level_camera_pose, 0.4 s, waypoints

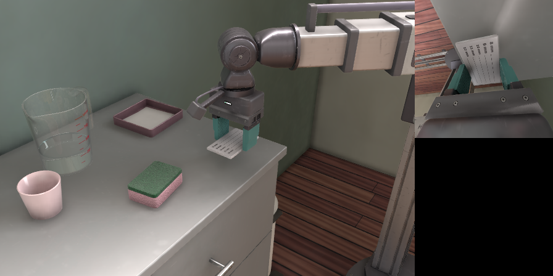R 52 431 725, 0 100 0, -78 0 63, 59. Camera 490, -1 51 86, 100 1 0
R513608431500600500422500563059

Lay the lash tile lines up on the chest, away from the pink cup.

R513619431500600500422500563054
